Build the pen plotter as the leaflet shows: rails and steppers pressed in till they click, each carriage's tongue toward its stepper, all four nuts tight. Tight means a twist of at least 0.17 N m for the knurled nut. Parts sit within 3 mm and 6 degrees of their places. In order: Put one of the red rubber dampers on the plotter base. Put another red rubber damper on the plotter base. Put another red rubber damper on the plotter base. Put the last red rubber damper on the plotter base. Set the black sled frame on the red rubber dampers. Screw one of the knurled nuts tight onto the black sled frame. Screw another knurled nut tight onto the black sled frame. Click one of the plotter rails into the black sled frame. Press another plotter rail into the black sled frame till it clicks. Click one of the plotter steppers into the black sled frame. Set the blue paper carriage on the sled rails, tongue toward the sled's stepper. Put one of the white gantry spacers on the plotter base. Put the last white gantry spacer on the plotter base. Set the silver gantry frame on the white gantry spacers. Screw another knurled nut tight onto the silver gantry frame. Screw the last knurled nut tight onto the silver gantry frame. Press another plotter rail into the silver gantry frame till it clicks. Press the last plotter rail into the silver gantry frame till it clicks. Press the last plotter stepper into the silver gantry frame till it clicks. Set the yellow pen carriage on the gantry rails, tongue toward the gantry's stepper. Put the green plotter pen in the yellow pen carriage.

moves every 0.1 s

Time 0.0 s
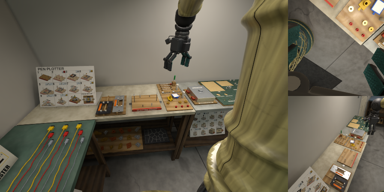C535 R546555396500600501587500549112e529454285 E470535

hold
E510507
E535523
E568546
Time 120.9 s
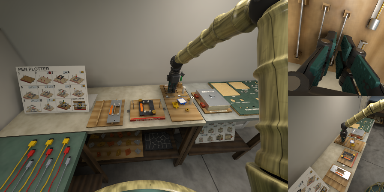C539 R556629425500600501507501400012e581497333 E497539

R500508499
hold
hold
hold
R499500500500500500488
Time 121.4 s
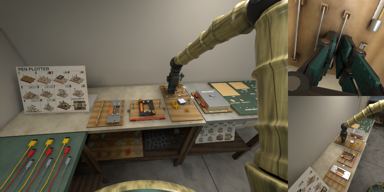C539 R556630425500600501507501400012e580498334 E497539

hold
hold
hold
hold
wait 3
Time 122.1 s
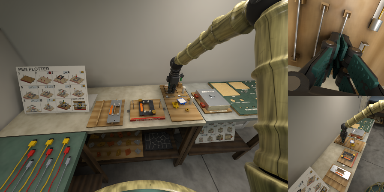C539 R556630425500600501507501400002e580498334 E497539

R500494499500496500500
R497487497500491500500
R487483488500479500500e511492490
R474484478500468500500e512490488
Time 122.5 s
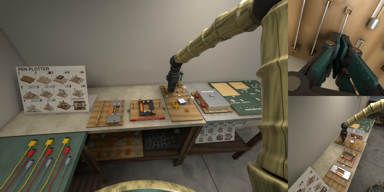C539 R553626423500600501523501403002e583495331 E497539

R462487467500463500500e507487487
R453490460500462500500e502487487
R452494459499464500500e499490490
R455497461499467500500e498493493
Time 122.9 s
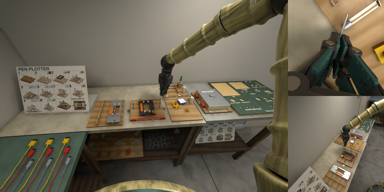C539 R535621407500600501571501430002e584490326 E497539

R457499462499469500500e497495496
R456499461499470500500e495495497
R455499461499471501500e493496499
R456501462499471501500e492498501
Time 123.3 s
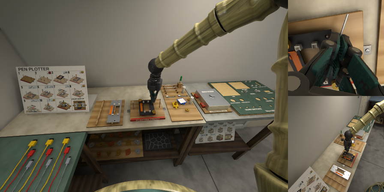C539 R516621391500600501595500469002e581487324 E497539

R463503468499473500500e493501503
R471505475500476500500e495504505
R481506484500483501500e498505505
R490506491499490501500
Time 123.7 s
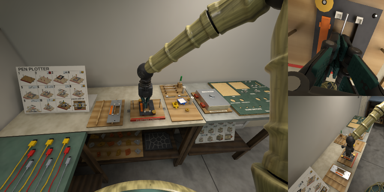C539 R503623380500600501600500503002e577488326 E497539

R496503496
R499501499500499500500
hold
hold
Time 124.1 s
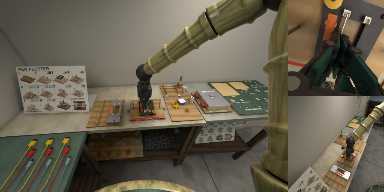C539 R502624379500600501600500507002e577488326 E497539

R500503500
R500506500
R500506500
R499505500
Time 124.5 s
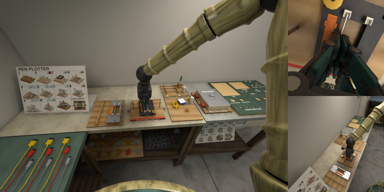C539 R502625379500600500600500507002e576489327 E497539

R500504500
hold
hold
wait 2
R500501500
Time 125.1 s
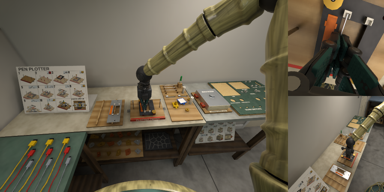C539 R502626379500600501600500507002e576489327 E497539

R500500500
R500499500
hold
hold
R500500500
R500501500
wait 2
R500501500500500500514
R500501500500500500506
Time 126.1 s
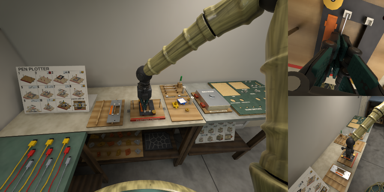C539 R502626379500600501600500507004e576489327 E497539

hold
hold
hold
hold
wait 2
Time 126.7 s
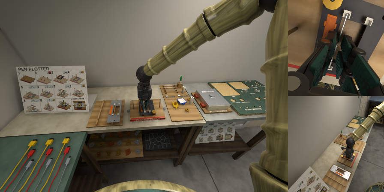C539 R502626379500600500600500507012e576489327 E497539

R499493500
R500485501500498500500
R506482505500489500500e520502498
R514485512500478500500e532511503
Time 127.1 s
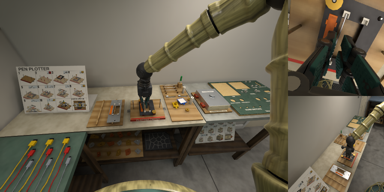C539 R503621380500600501599500514012e580489326 E497539

R527490526500470500500e541521507
R537493537500466500500e546529509
R543497543500467500500e546533510
R546500545500468500500e541533509
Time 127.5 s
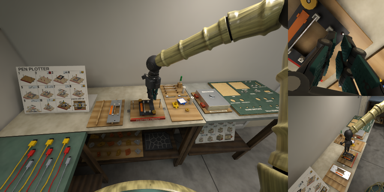C539 R517617394499600500581500558012e599500329 E497539

R545503544500467499500e535533508
R544503543500465499500e531533508
R544503542501468500500e526530507
R544504543501472500500e522528506
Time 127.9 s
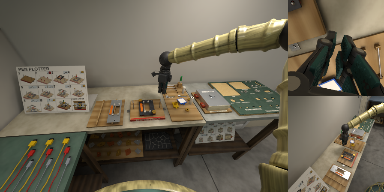C539 R537618413500600500544501590012e614514332 E497539

R541505541501474500500e516527507
R537506538501474499500e512524507
R531506531501477499500
R524506523501480500500
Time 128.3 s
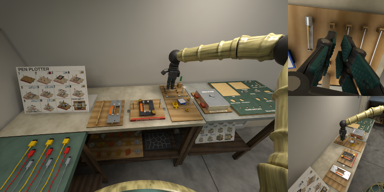C539 R554621429500600500508500600012e619525335 E497539

R515506515501486500500
R507506509501492499500
R501504504501496499500
hold
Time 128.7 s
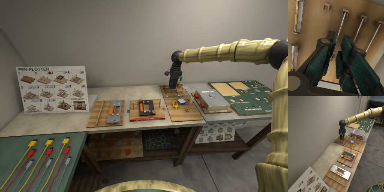C539 R558624433500600500493500600012e620529337 E497539

R500499499
R500499499
R499501500
R499507500
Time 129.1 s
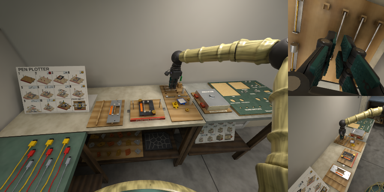C539 R558624433500600501493499600012e620529337 E497539

R500513499
R500515499e501508503
R499513500e501509503
R499508500
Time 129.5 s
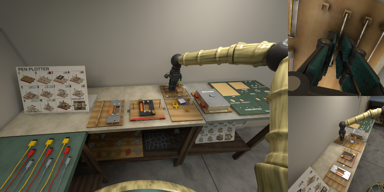C539 R558629433500600500493500600012e620532338 E497539

hold
hold
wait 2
R500500500500500500488
hold
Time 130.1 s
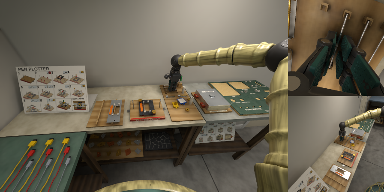C539 R558630433500600501493499600012e620532338 E497539

hold
hold
hold
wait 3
R499492500500503500500
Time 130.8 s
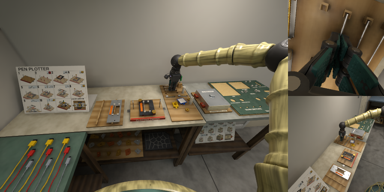C539 R558630433500600501493499600002e620532338 E497539

R499482499500506500500
R494466494500513500500
R488455486500521500500e497471487
R476453474500530500500e494465484
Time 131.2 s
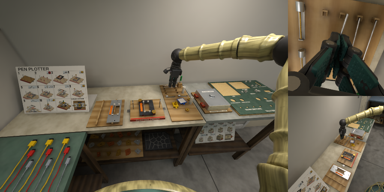C539 R556617431500600501512499599002e619524334 E497539

R466461462499536500500e490461482
R458474454499537500500e485461483
R454484450499537500500e481462485
R455494450499535500500e478466487
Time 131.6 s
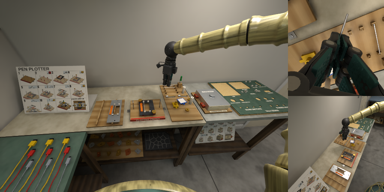C539 R539605412500600501562499578002e614507327 E497539

R456499451499533500500e474468488
R457505452499532501500e471470490
R458509454499530501500e467472492
R462517458499528500500e465477496
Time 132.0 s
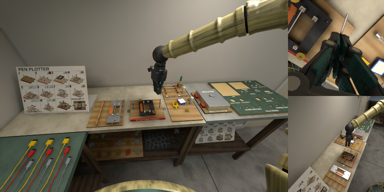C539 R521607392500600501591499541002e601493322 E497539

R467525464499527500500
R476531474499522501500
R485533483500515501500
R493528491500508501500
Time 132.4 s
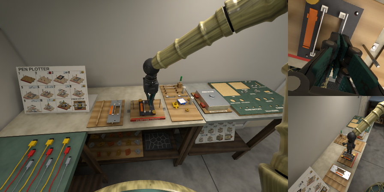C539 R510619380500600501600500510002e586488323 E497539

R497518496e493506508
R500508499e500505505
R500502500500500500500e500502502
hold
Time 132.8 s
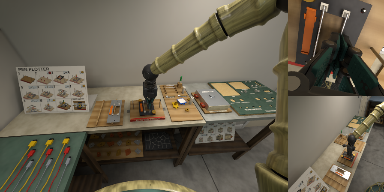C539 R510624379500600500600500507002e584489325 E497539

hold
R500503500
R500505499
R500506499
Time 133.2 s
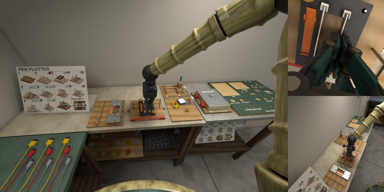C539 R510625379500600500600500507002e584490326 E497539

R500506500
hold
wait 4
R500501500
R500500500
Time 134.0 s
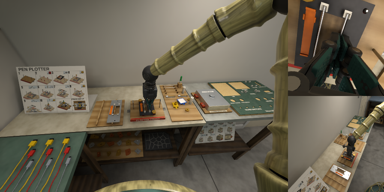C539 R510626379500600500600500507002e584490326 E497539

R500499500
hold
hold
R500500500
R500501500
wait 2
R500501500500500500514
R500501500500500500506
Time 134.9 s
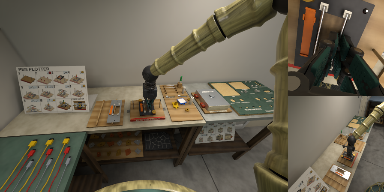C539 R510626379500600500600500507013e584490326 E497539

hold
hold
hold
hold
R500494500500503500500
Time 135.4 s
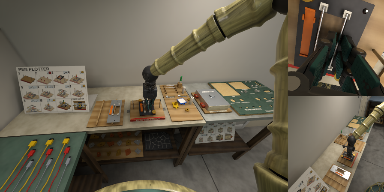C539 R510626379500600500600500507012e583490326 E497539

R501485501499508499500
R508472506497518498500e505491489
R517464515495528498500
R531467527493537497500
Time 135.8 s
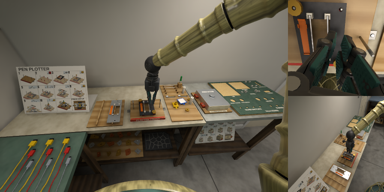C539 R515614384501600495597497475012e585486322 E497539

R541476536492542495500e499497497
R541487536493540493500e494502503
R537495533494536493500e489504508
R537500533495533492500e488507512
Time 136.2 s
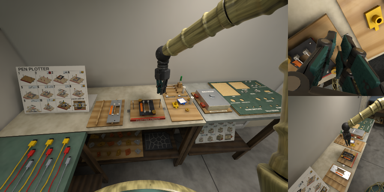C539 R532608399503598483567485427012e584486322 E497539

R540504535496533491500e488511516
R541512536496533491500e487517520
R540518534496532490500e485521523
R530524526497526491500
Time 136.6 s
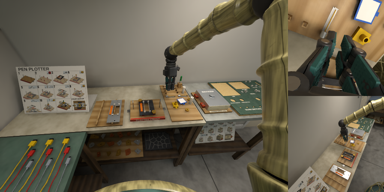C539 R549614413506596474523473406012e578493330 E497539

R520527517498520493500
R510524508499511495500
R504518503500504497500
R501509500501501499500
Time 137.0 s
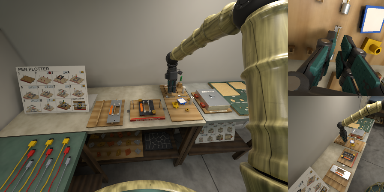C539 R554623417507595471507470405012e574500337 E497539

hold
R500499500
R499500500500500500500
hold
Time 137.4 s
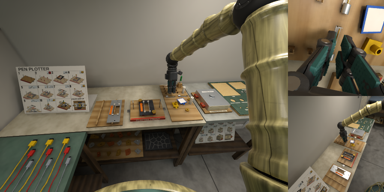C539 R554623417507596471507471405012e574500337 E497539

R500504499
R500508497
R500513496
R500514496
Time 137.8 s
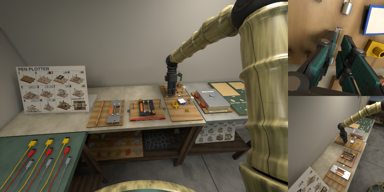C539 R554627416507596471507471405012e574501338 E497539

R501512496e503505503
R501508497e504504502
R500504498
hold
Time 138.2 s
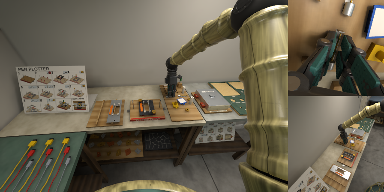C539 R554630415507596471507471405012e575502339 E497539

hold
hold
R500500500500500500488
hold
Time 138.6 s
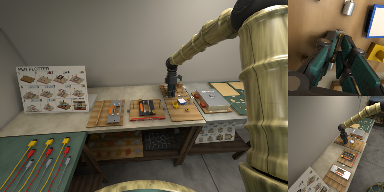C539 R554630415507596471507471405009e575502339 E497539

R500499500
hold
hold
hold
R499495499500496500500
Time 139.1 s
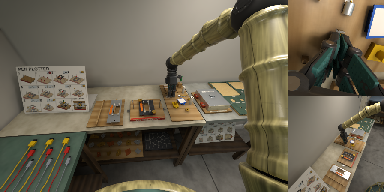C539 R554630415507596471507471405002e575502339 E497539

R496489498501491501500
R485483492503481502500
R473481484504472503500e499479484
R459482476504467503500e494477482
